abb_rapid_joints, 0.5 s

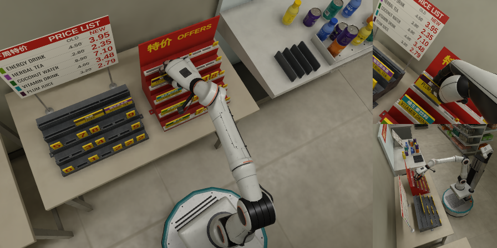R joints 18 1 95 27 35 -52, 719 -116 231, 39 1 -92, 92 3 39, 0, tips 26 76 170, 30 96 182, 5 91 183, -13 47 95, -28 47 89. Torso joints 262. Base. Camera 223 278 1353, 24 -28 -93, -58 -81 9
MoveAbsJ [18.4,1.4,94.7,27.0,35.4,-51.9], vmax, fine, tool0;
g_MoveTo 0.0;
Set_thumb [25.5,75.8,169.8];
Set_index [30.4,96.4,181.5];
Set_middle [4.6,91.1,182.9];
Set_ring [-12.8,46.8,95.5];
Set_little [-28.0,47.5,89.1];
Set_torso [262.0];
Set_base [0.0,0.0,0.0];

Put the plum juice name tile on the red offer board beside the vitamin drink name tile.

MoveAbsJ [17.5,2.4,93.2,20.4,36.9,-46.2], vmax, fine, tool0;
Set_thumb [23.8,84.3,165.7];
Set_index [30.2,88.2,180.0];
Set_middle [5.0,84.6,180.7];
Set_ring [-13.5,46.4,95.4];
Set_little [-26.6,47.8,89.1];
Set_base [-0.1,-0.1,0.0];
